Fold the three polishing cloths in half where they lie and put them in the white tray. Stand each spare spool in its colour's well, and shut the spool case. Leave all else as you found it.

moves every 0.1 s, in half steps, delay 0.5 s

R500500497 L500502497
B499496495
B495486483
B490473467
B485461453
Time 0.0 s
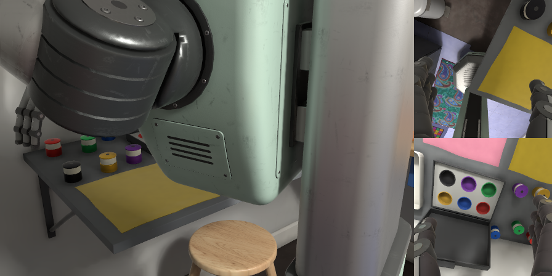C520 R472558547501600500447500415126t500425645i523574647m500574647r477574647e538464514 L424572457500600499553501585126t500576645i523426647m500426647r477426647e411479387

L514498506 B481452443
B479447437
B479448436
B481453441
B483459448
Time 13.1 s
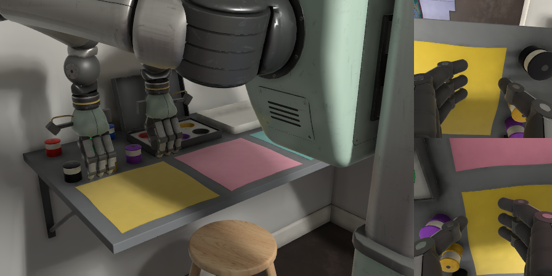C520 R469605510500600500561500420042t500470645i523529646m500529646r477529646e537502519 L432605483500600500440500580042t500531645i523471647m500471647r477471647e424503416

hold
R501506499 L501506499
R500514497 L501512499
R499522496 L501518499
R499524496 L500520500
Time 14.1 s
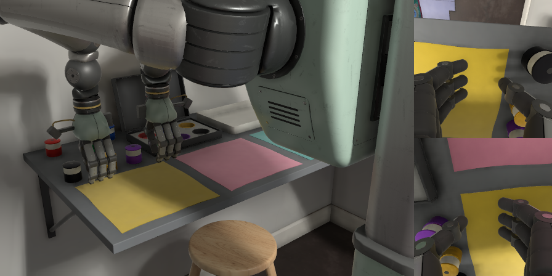C520 R469608510500600500561500420042t500470645i523529646m500529646r477529646e536504519 L432607482500600500440500580042t500531645i523471647m500471647r477471647e424504416

R500516497e493504493 L501514499
R501510499 L501508499
hold
hold
hold
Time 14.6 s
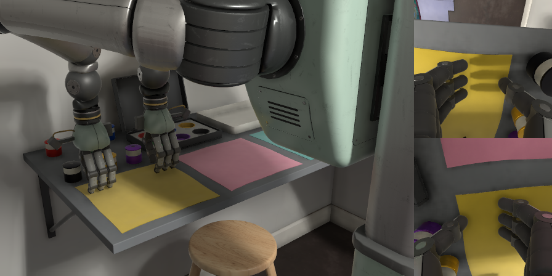C520 R468615509501600500561499420042t500470645i523529646m500529646r477529646e534509517 L432614482500600500440500580042t500531645i523471647m500471647r477471647e424508417

R503506497t500503500i500497500m500497500r500497500 L501504499t500497500i500503500m500504500r500504500
R504504496t500505500i500496500m500495500r500495500 L503504497t500495500i500505500m500505500r500505500
R506504494 L504504496m500505500r500505500
R506504494t500505500i500496500m500495500r500495500 L504504496t500495500i500505500m500505500r500506500
R506504494t500505500i500496500m500495500r500495500 L504504496t500495500i500505500m500505500r500506500
R506504494t500505500i500496501m500495500r500495500 L504504496t500495500i500505500m500505500r500506500
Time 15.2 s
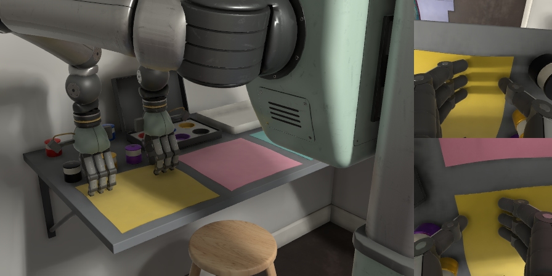C520 R467616509501600500561499420042t500470645i523529646m500529646r477529646e533509516 L432615482500600500440500580042t500531645i523471647m500471647r477471647e424508418

R506504494t500505500i500496501m500495500r500495500 L504504496t500495500i500505500m500505500r500506500
R506504494t500505500i500496500m500495500r500495500 L504504496t500495500i500505500m500506500r500506500
R506504494t500506500i500495500m500495500r500495500 L504504496t500495500i500505500m500506500r500506500
R506504494t500506500i500495500m500495500r500495500 L504506496t500495500i500505500m500506500r500506500
R507506493t500506500i500495500m500494500r500495500 L504506496t500495500i500505500m500506499r500506499
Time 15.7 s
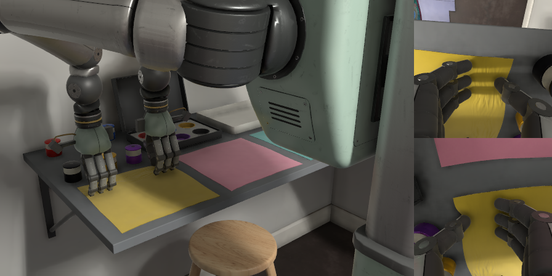C520 R468616508500600500561500420032t500474645i523523646m500523647r477523647e534509517 L433615481500600499440501580029t500524645i523477646m500477647r477477647e424508417

R507506493t500504499i500495500m500494500r500495500 L504506496t500495500i500505500m500506500r500506500
R507506493t500502499i500495500m500494500r500495500 L504504496t500495500i500505500m500506500r500506500
R509506492i500495500m500494500r500495500 L504504496t500495500i500505500m500506500r500506500
R509506492i500495500m500494500r500494500 L504506496t500495500i500505500m500506500r500506500
R509506495i500495500m500494500r500494500 L504506496t500495500i500505500m500506499r500507499
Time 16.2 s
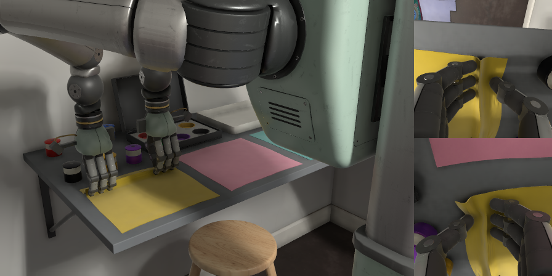C520 R469616507500600500561500420021t500479646i523517647m500517647r477516647e534508517 L434615479501600499440501580016t500518645i523484646m500484647r477484647e423508416

Rt500502499i500495500m500494500r500494500 Lt500494499i500505500m500506499r500507499
Ri500495500m500494500r500494500 L501506499t500498499i500505500m500507499r500507499
Ri500495500m500494499r500494499 Li500506500r500506500
Ri500495500m500495500 Li500506499m500507499
R503506500i500494500r500497500 Lt500496499i500502499m500502499r500502499
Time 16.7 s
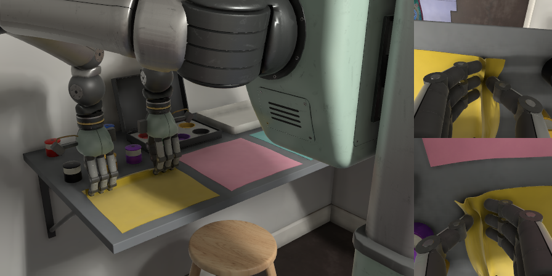C520 R470616505500600500561500420015t500478646i523511647m500510647r477510647e535508518 L435615478500600499440501580006t500513645i523489647m500489647r477490647e423508415

Rt500510497i500495498m500496498r500496498 Lt500487495i500506497m500506497r500506497
Rt500519493i500491495m500491495r500492496 Lt500478489i500509495m500511494r500511494
Rt500525489i500488493m500488493r500488494 Lt500473485i500512494m500515493r500514493
Lm500516493
Ri500495498m500485493 Lt500477487i500506497r500512494
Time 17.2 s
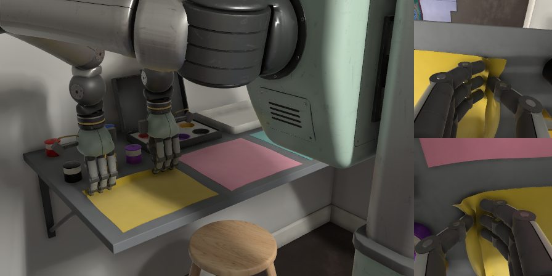C520 R470616505500600500561500420006t500478645i523505647m500502647r477501646e535508518 L435615478500600500440500580003t500514646i523495647m500494648r477496648e423508415

Rt500519491
Li500502499
Ri500498499
R506498503m500484493 L500498500
R507490502 L500490497
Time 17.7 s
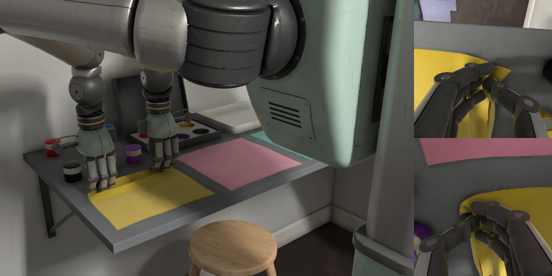C520 R470615504500600500561500421000t500486643i523493641m500503647r477494643e535508518 L435615478500600500440500580000t500509644i523504642m500492647r477500646e423508415

R507484502i500498499 L502482496r500509495
R507480499m500483492 L503478494
R510478496t500518491 L503476492
R513478493 L504476490
R514478492i500498499 L507476487
R514476492 L509476486
R516478488 L512478483
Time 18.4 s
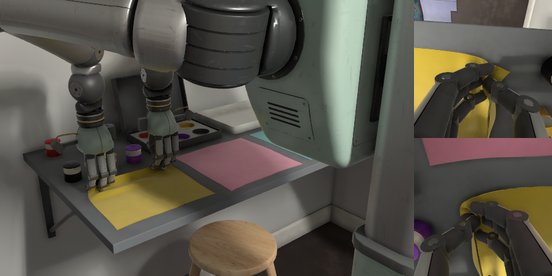C520 R470613504500600499561500421000t500488643i523493642m500504648r477493643e535507518 L435613478500600500440501580000t500509644i523505642m500492647r477501645e423507414

R520480484 L513478479
R522482482 L515480478
R522484479 L516484476
R523488478 L519488474
R525492477 L518492472
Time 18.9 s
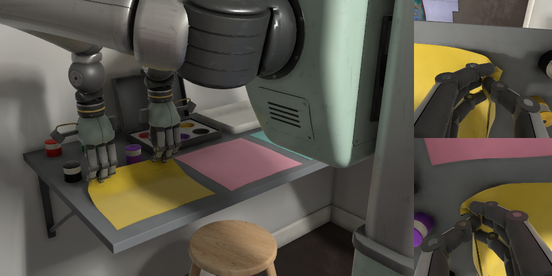C520 R472607502500600500561500421000t500488643i523492641m500504648r477493643e537503519 L437607476500600500440500580000t500509644i523505642m500492647r477501645e422503411

R526498478 L518496472
R526502475i500498499 L521498472e498490483
R526504475 L521502472
R525508479 L519508474
R523512481 L518512475
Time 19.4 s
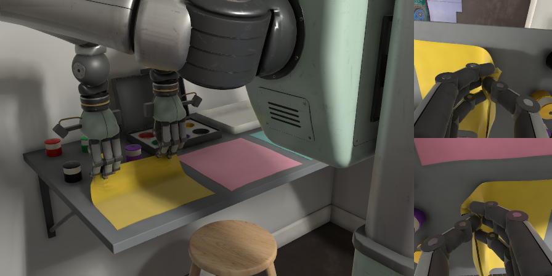C520 R476602496500600500561500421000t500488643i523492641m500504648r477493643e540499521 L441602470500600500440500580000t500508644i523505642m500492647r477501645e421501406

R522516482e499500499 L515514478
R520518484e499500499 L513516479
R519518485e497508500 L515516481
R517518486 L512518483
R514518492 L509518486
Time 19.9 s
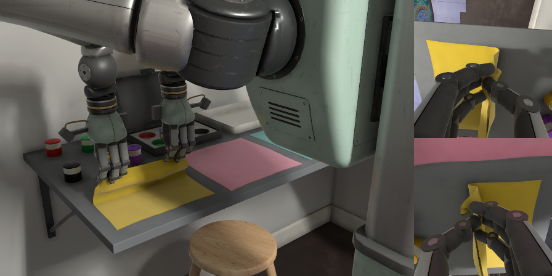C520 R481602490500600500561500421000t500488643i523492641m500504648r477493643e541499522 L446602463500600500440500580000t500509644i523506642m500492647r477501645e420501401

R513518493 L507516487
R511516495 L507514490
R509510497 L503510494
hold
hold
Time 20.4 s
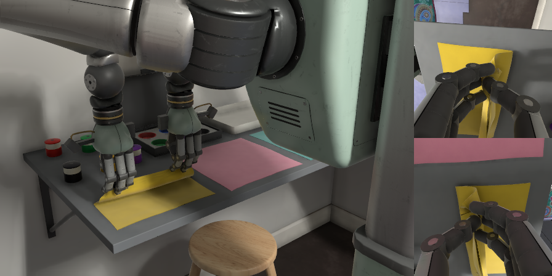C520 R485606485500600499561500421000t500488643i523492641m500504648r477493643e540501522 L450606458500600500440500580000t500508644i523506642m500492647r477501645e420503400

hold
R507508499 L502506496
R509514497 L504512493
R510516496 L506516492
R511516495 L506516492
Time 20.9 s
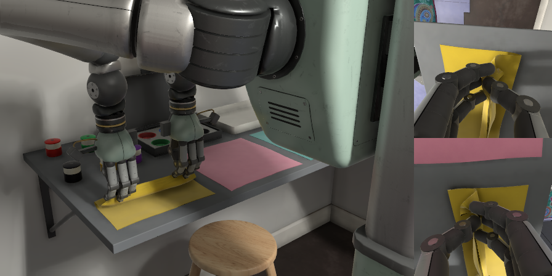C520 R486609483500600499561500421000t500488643i523492641m500504648r477493643e539503522 L451609457500600500440500580000t500509644i523506642m500492647r477501645e419505400

R511516495 L504514493
R510514499 L504510493
R508508500
L500502497
hold
hold
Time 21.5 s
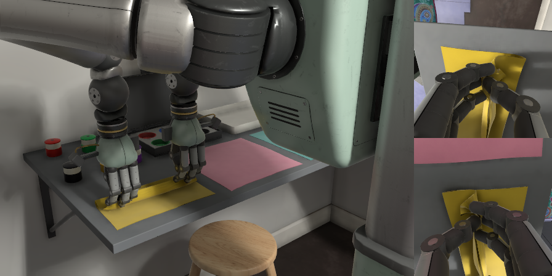C520 R487612482500600499561500421000t500488643i523492641m500504648r477493643e539505522 L452612455500600500440501580000t500508644i523506642m500492647r477501645e419507400

R508502500m500483492 L503500494t500479488m500516493
R513502496t500512495i500505502m500490495r500502500 L506500492t500486492i500495501m500510495r500502497
R513502493t500501499i500516504m500503498r500515503 L507500490t500500498i500485504m500499498r500490500
R513502493t500493502i500518504m500512499r500520503 L507500487t500510500i500483504m500491499r500485501
R512502492t500491503i500521504m500513499r500517502 L506502489t500512502i500482504m500491500r500483502
R509500492i500514502r500515502 L509500492t500511502i500488502m500492501
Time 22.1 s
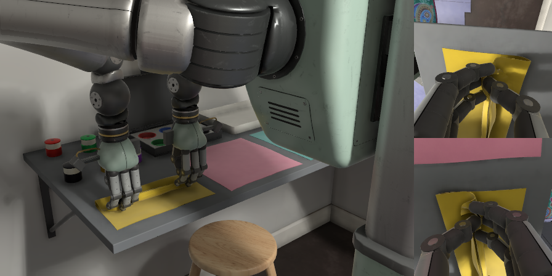C520 R488613481500600499561500421000t500488643i523492641m500504648r477493643e539506522 L452613454500600500440501580000t500508644i523506642m500492647r477501645e419507399

R510500490t500496501m500505500r500508501 L510500490t500506501r500494501
R510502490 L510500490t500502500m500499500
R510502490 L510502490
R510500490 L510502490
R509500492 L509500492
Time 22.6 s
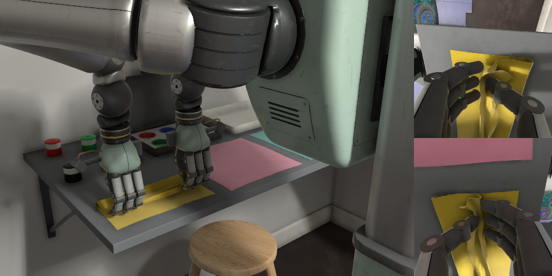C520 R490614479500600500561500420011t500484644i523510646m500513647r477510646e539506522 L454613452500600500440500580011t500514644i523489646m500486646r477487646e419508398

R509502492 L509500492
hold
R503502497
hold
hold
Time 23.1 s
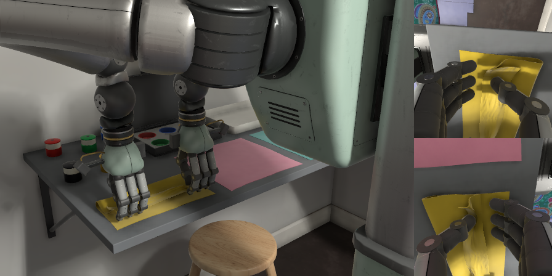C520 R492614477500600500561500420020t500481645i523518647m500518647r477518647e538506522 L456613450500600500440500580020t500520645i523482647m500482647r477482647e419508397

R497492494t500502500i500498500m500498500r500498500 L508494503t500498500i500502500m500502500r500502500
R492484491t500503499m500499499 L513486507t500498499
R490480496t500507498i500497499m500497499r500496499 L508480509t500493498i500504499m500503499r500504499
R493480507t500501500i500499500m500499500r500499500 L500478511t500499500i500501500m500501500r500501500
R491482517 L491482517e504480507
R484486524 L485486525
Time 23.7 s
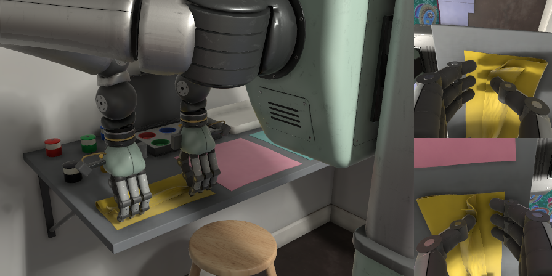C520 R493614476500600500561500420020t500481645i523518647m500518647r477518647e538507521 L457613448500600500440500580020t500520645i523482647m500482647r477482647e418508397

R479494531 L479492531
R478500532 L478500532
R482504528 L481506526
R485508522 L485508522
R491512517 L490512515
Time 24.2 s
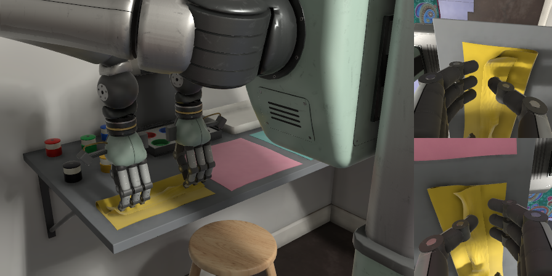C520 R490609476500600500561500420015t500484644i523516646m500516646r477515646e538503521 L457608451500600500440500580014t500516644i523485647m500484646r477484646e419505398

R497514508 L496512510
R500510503 L498508504
hold
hold
hold
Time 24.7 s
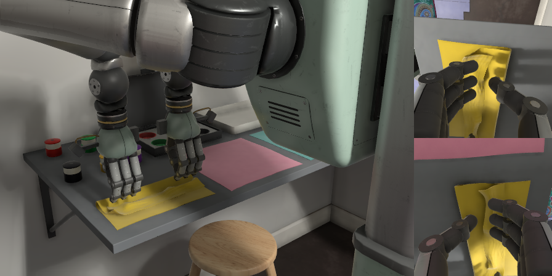C520 R484608484500600500561499420016t500483645i523516647m500516646r477516647e538503521 L451608459500600499440501580015t500517645i523484647m500484647r477484647e420504402

R503510500 L504510499
R503520500 L503520500
R501522499e493504493 L503524500
R500518500e493502493 L503520500
R503514500e497504497 L503514497
R503510500e499508501 L503508500e500498503
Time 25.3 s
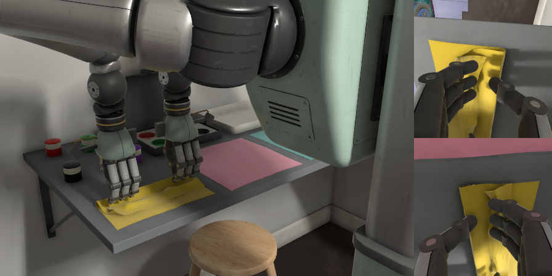C520 R483610485500600500561500420016t500483645i523516647m500516646r477516647e538504521 L450610460500600500440500580015t500517645i523484647m500484647r477484647e420505403

R503506500 Le500496503
L501504501t500502501i500499500
Rt500498501
Ri500501500 Lt500503502
Rt500496501i500503500m500502501r500502500 Lt500506502i500497500m500498500r500498500
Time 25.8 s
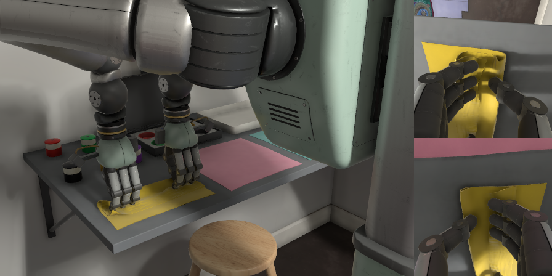C520 R483615485500600500561500420015t500483645i523516647m500516646r477516647e537506520 L450614460500600500440500580014t500516644i523484647m500484647r477484647e420508404

R504504499t500491501i500507500m500506501r500506500 L503504497t500511502i500493500m500494500r500495500
R506504497t500486501i500512501m500511501r500509500 L504504496t500516501i500488500m500491500r500492500
R507504496t500482500i500516500m500516500r500511500 L504504496t500521501i500484500m500489500r500489500
R507504493t500479500i500518500m500519500r500514500 L504504496t500525500i500482500m500489500r500488500
R507504493t500479498i500520499m500521498r500517499 L506504494t500526499i500481499m500488500r500488500
R507504493t500485499i500521499m500521498r500519499 L507504493500500500500t500524498i500480499m500488500r500488500
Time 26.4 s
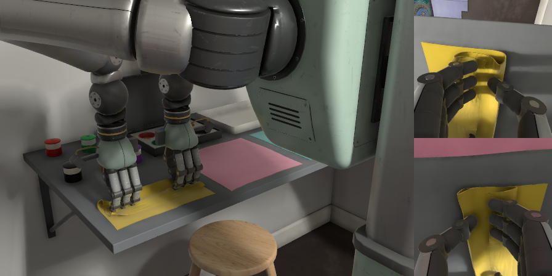C520 R483615485500600500561500420016t500483645i523516646m500516646r477516647e537507520 L450615460500600500440500580015t500516644i523484646m500484647r477483647e420508404

R507504493t500484499i500521498m500520498r500520499 L506504492t500511500i500479499m500488500r500488500
R507502493t500482499i500521498m500511500r500520499 L507502493t500503501i500481498m500487500r500487500
R507502493t500485499i500521498m500503501 L507502493t500501501i500483498m500484500r500483500
R506502494t500493501i500518498m500501502r500513499 L507502493t500504501i500484498m500481499r500481499
R506502494i500513498m500502501r500505500 L507502493t500506500i500497501m500481498r500481498
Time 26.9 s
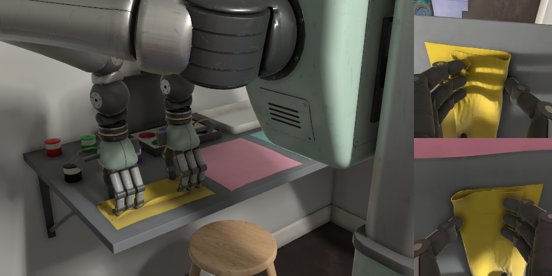C520 R484615484500600499560499420059t500461644i523537646m500538646r477534646e537507520 L451615459500600500440500580057t500542644i523462646m500468647r477468647e420508404

R506502494i500507499m500502501r500498501 L507504493t500505500i500507503m500485498r500486498
R507502493i500502501r500495502 L507502493i500510503
R507502493i500498501 L506500494m500502501r500502501
R507502496i500495502 L504500496i500506501m500508501r500507501
R507502496i500493502 L506502494i500506501m500509501r500508501
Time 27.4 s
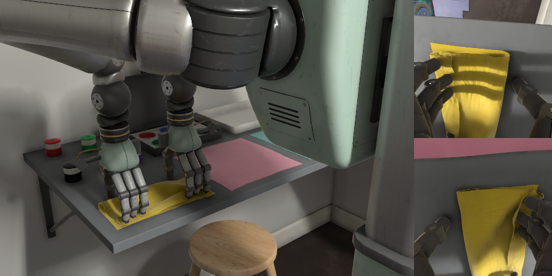C520 R485615482500600500561499420092t500444644i523564644m500553646r477559645e537507520 L452615458500600500440500580087t500552645i523436643m500447646r477447646e419508403

R506502494i500492502 L506502494
R506502494i500492502 L506502494i500505501r500503501
R506504494i500493502 L506502494m500501501
R506502494t500501500i500494502 L506502494
R506502494i500494501 L506502494i500501500
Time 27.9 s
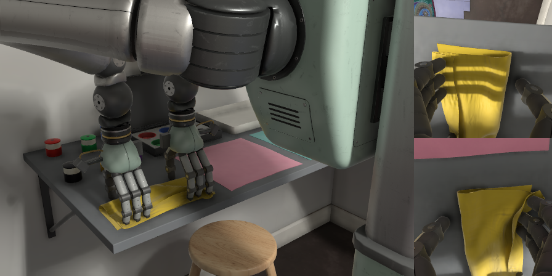C520 R486615481500600499561499420093t500444645i523565644m500555647r477555647e537507520 L453615456500600500440500580096t500555645i523444646m500442646r477442646e419508402

R506504494501500501500 L506504494
R506504494i500496500 L507504493i500498500
R506504494 L507502493i500497500
R507504493 L507502493i500496500
R507504493 L506502494i500495500
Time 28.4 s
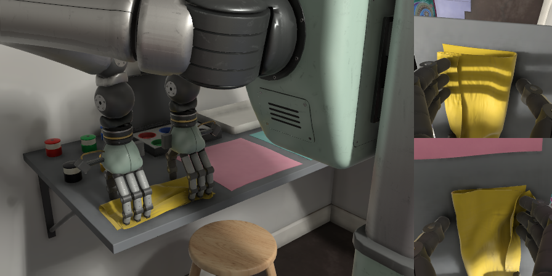C520 R487615480501600499560499420093t500443645i523556647m500554647r477555647e537508520 L454615455500600500440500580093t500556645i523449647m500445647r477446647e419508401

Ri500502500 L506502494i500495500
R504504496i500504500 L506502497i500496500
Li500499500
Ri500504500
Ri500505500 Li500501500
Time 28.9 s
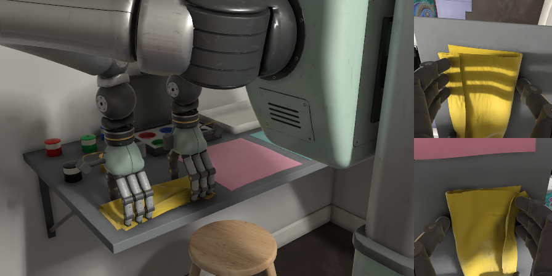C520 R488615478501600500561499420093t500444645i523550647m500555647r477555647e537508520 L455615453500600500440500580093t500556645i523449647m500446647r477446647e419509401

hold
R504502502t500502500i500500499m500499500r500499500 L501500499t500498500m500501500r500501500
R510496504t500506500i500495500m500495500r500496500 L499494496t500495500i500504500m500505500r500505500
R514490506t500509500i500492500m500492500r500492500 L496486496t500492500i500507500m500508500r500508500
R508482506t500511500i500489500m500490500r500490500 L497482497t500490500i500510500m500510500r500510500
R504478504i500489500m500489500r500489500 L499480499t500491500i500511500m500511500r500511500
R500480503t500506500i500488500m500489500r500489500 L499480501i500511500m500511500r500511500e503480500
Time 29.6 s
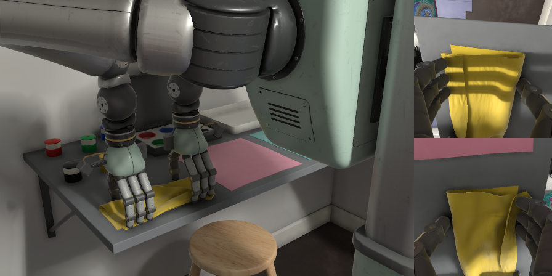C520 R488615478500600500561500420093t500444645i523552647m500555647r477555647e537508520 L456615453500600500440500580092t500556645i523445647m500446647r477446647e419509400

R498482504t500505500i500488500m500488500r500488500 L498482504t500495500i500511500m500512500r500512500
R498486507t500506500i500489500m500488500r500488500 L498486507t500494500i500512500m500512500r500512500
R497490508t500508500i500495500m500489500r500489500 L497490508t500493500i500512500m500511500r500510500
R496492507t500510500i500496500m500495500r500495500 L497492508t500491500i500505500m500505500r500505500
R496496507t500511500m500496500r500496500 L497494506t500489500i500505500m500504500r500504500
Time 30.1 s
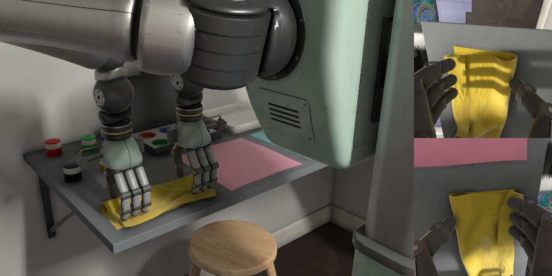C520 R490611479500600500561500420070t500455645i523539647m500542647r477543647e539505522 L455611452500600500440500580070t500546645i523457647m500458647r477458647e419507398

R498498507t500505499i500496499m500496499r500496499 L497498506t500496499i500503499m500503499r500503499
R498500507t500513497i500492498m500491498r500490498 L496500507t500487497i500510498m500509498r500508498
R496502507t500502500i500501500m500499500r500499500 L498502507t500498500i500501500m500501500r500501500
R496504507t500502500i500501500m500501500r500501500 L498504507i500499500
R498506507t500499501i500504501m500504501r500504501 L497506506t500500501i500497501m500496501r500497501
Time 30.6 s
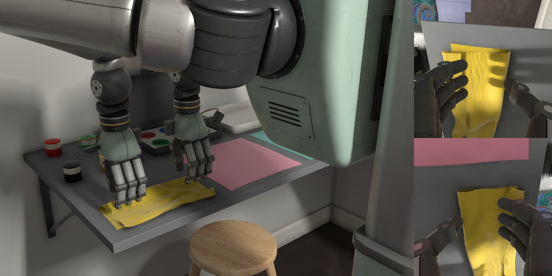C520 R489608481500600500561500420046t500464645i523528647m500528647r477529647e540502522 L453607454500600500440500580047t500537645i523471647m500472647r477472647e419504398

R500506506 L497506506
R500506503 L498506504
R500504503 L500504503
hold
R501502501
